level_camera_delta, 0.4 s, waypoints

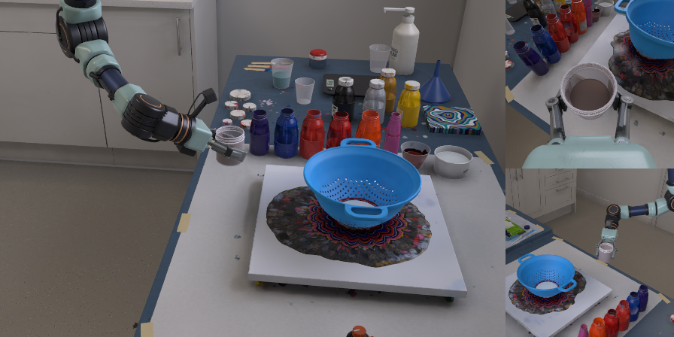R -37 647 1144, 79 51 35, 41 0 -91, 62. Base. Camera 795, 0 52 85, 100 -1 0

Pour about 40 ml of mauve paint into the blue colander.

R562438461501500499490 B500500500
